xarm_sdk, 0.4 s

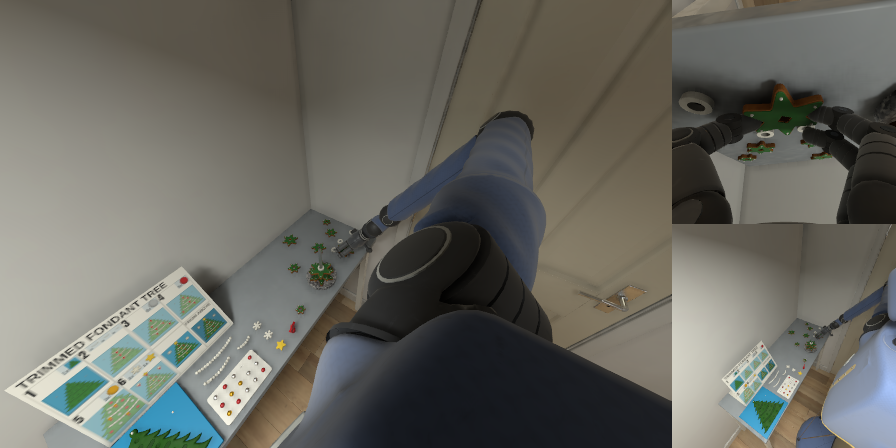R 500 -732 14, 54 3 -84, 12 99 11, 52, tips 0 -39 161, 15 37 163, -15 35 161. Base. Head -55 43. Camera 100 -80 896, 42 -60 -68, -82 -57 0
arm.set_servo_cartesian([500.2, -732.0, 14.2, 172.2, 32.2, 168.9])
arm.set_gripper_position(293)
arm.move_thumb(0.0, -38.9, 161.4)
arm.move_index(15.2, 37.4, 163.3)
arm.move_middle(-15.2, 34.6, 161.1)
base.move(0.0, 0.0, 0.0)
head.move(-55.3, 42.6)

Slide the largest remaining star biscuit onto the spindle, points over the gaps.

arm.set_servo_cartesian([500.5, -732.3, 24.7, 172.2, 32.2, 169.1])
arm.set_gripper_position(198)
arm.move_thumb(0.0, -33.7, 165.6)
arm.move_index(15.2, 31.9, 162.6)
arm.move_middle(-15.2, 32.1, 162.2)
